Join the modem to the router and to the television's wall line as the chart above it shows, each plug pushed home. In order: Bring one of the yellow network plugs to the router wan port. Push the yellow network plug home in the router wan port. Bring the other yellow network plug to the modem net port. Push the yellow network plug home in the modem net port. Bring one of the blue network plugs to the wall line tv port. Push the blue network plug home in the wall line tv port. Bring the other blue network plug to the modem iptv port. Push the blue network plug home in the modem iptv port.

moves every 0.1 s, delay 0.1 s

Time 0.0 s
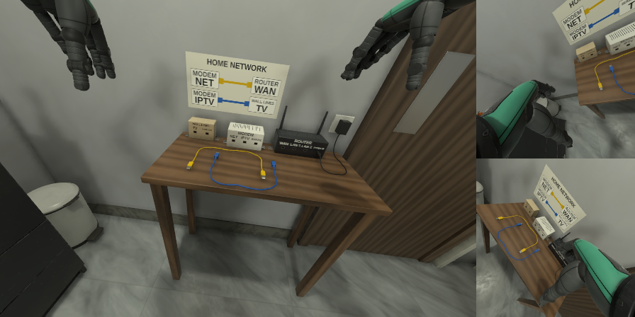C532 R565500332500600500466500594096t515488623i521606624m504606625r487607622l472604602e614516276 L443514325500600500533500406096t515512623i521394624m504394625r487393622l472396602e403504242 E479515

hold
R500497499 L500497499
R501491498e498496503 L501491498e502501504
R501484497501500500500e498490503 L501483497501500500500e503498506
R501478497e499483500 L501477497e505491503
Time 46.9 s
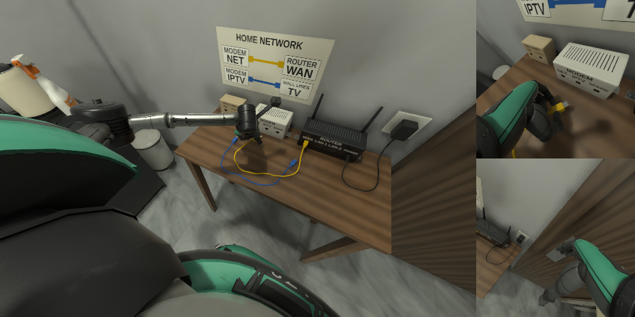C553 R635501276500600500548500588096t515488623i521606624m504606625r487607622l472604602e621521208 L513618363537592514558489419004t518468607i518441609m507455563r490458556l478458551e427560320 E529548

L492506513511473502500
L494509514508480502500e522509502
L496510515505486501500
L498509515503493501500
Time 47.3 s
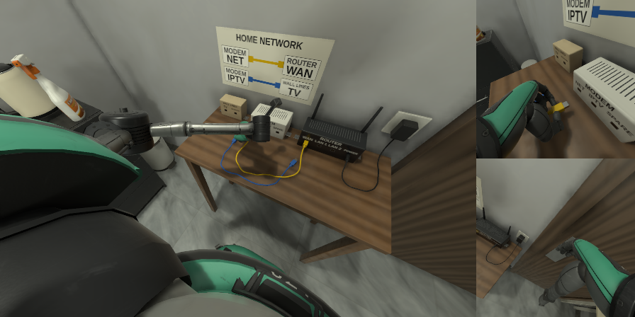C553 R635501276500600500548500588096t515488623i521606624m504606625r487607622l472604602e621521208 L510621370528589536580499440004t518467607i518441609m507455563r490458556l478458551e435564321 E529548

L498510511501497501500
L499506508
L500503504
L500501502
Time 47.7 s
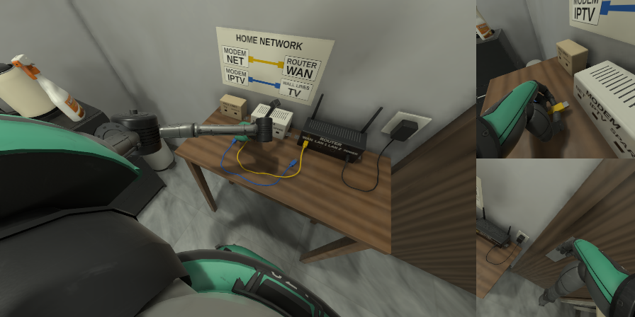C553 R635501276500600500548500588096t515488623i521606624m504606625r487607622l472604602e621521208 L509624374526589537582500442004t518467607i518441609m507455563r490458556l478458551e437565321 E529548

hold
hold
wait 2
L501499503t501485492i503515490r500499499
L502498507t501488494i503513492
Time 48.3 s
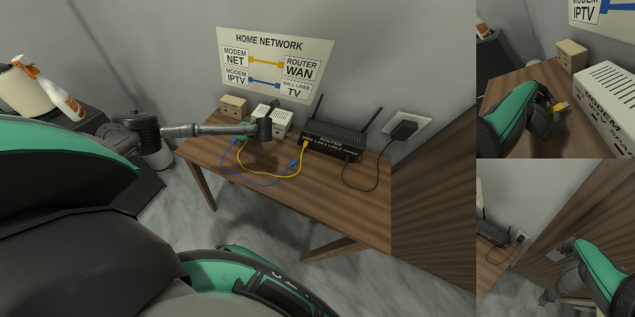C553 R635501276500600500548500588096t515488623i521606624m504606625r487607622l472604602e621521208 L510624374526589537582500442004t518467607i518441609m507455563r490458556l478458551e438565321 E529548

L504498510t500490495i502511493
L504498510t501492496i500510494
L503499508t501493497i499509495
L502499506t502494497i501509495
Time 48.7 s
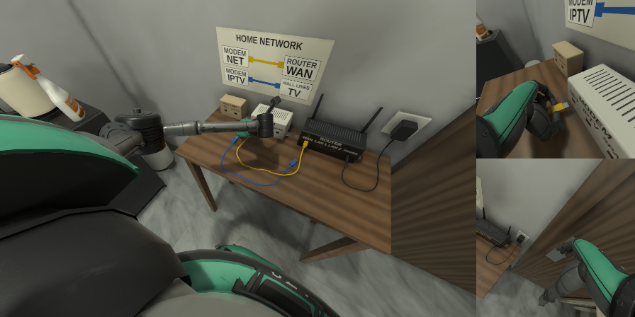C553 R635501276500600500548500588096t515488623i521606624m504606625r487607622l472604602e621521208 L511624378526589537582500442004t517467607i519441609m507455563r490457556l478458551e440565322 E529548

hold
Li501508496
Lt501494497
Lt500495497
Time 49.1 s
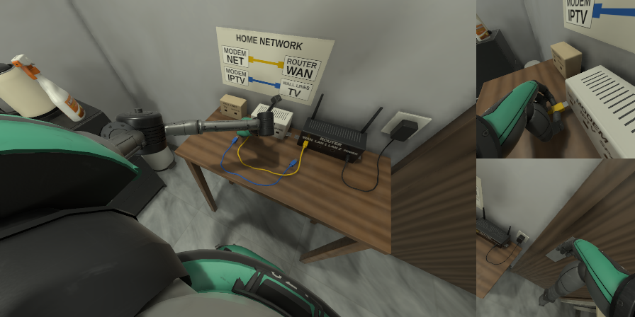C553 R635501276500600500548500588096t515488623i521606624m504606625r487607622l472604602e621521208 L511624379526589537582500442004t518467607i518441609m507455563r490457556l478458551e440565322 E529548

L500500500
Li501507496
hold
Lt501495498
hold
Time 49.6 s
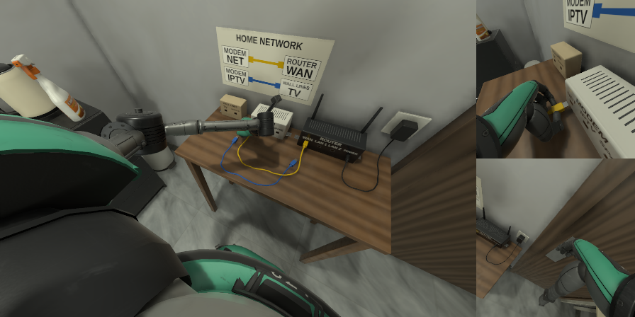C553 R635501276500600500548500588096t515488623i521606624m504606625r487607622l472604602e621521208 L512624379526589537582500442005t518467607i518441609m507455563r490457556l478458551e440565322 E529548

L502500502
L503500504
L503500504
L502500503
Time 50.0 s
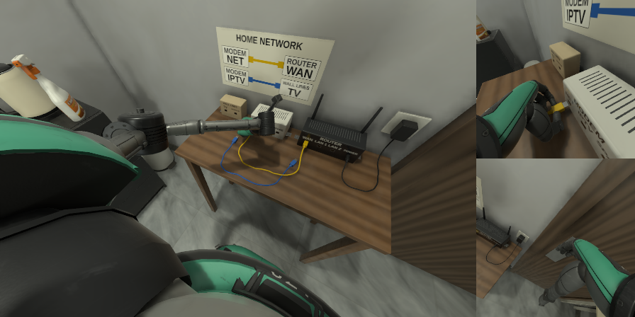C553 R635501276500600500548500588096t515488623i521606624m504606625r487607622l472604602e621521208 L512624380526589537582500442005t518468607i518441609m507455563r490457556l478458551e442565322 E529548

L501499503
L500499503
hold
L502500501
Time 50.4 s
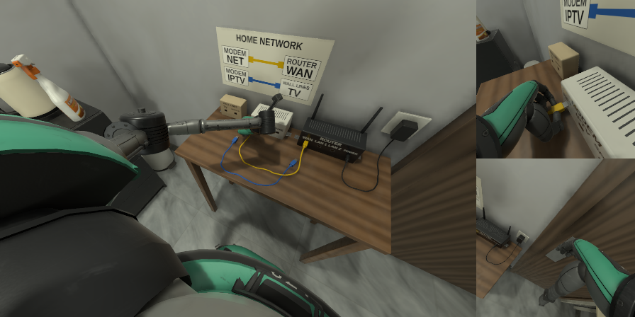C553 R635501276500600500548500588096t515488623i521606624m504606625r487607622l472604602e621521208 L513624381526589537582500442005t518468607i518441609m507455563r490457556l478458551e442565322 E529548

L502500502
hold
L501499502
hold
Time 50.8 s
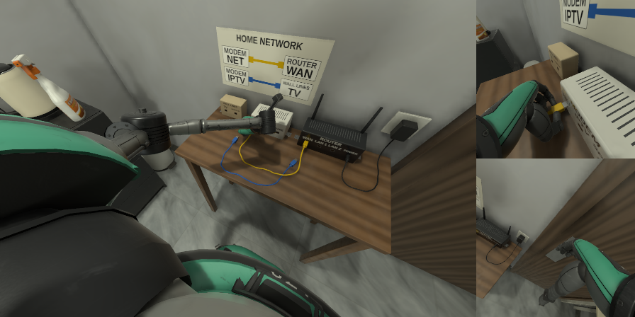C553 R635501276500600500548500588096t515488623i521606624m504606625r487607622l472604602e621521208 L513624382526589537582500442005t518468607i518441609m507455563r490457556l478458551e443566322 E529548

hold
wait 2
Lt501490495i502511494m500500501r500500501l501500501
L502499502t502484491i503516490m500500502
L503499503t502481489i504519487m500500501
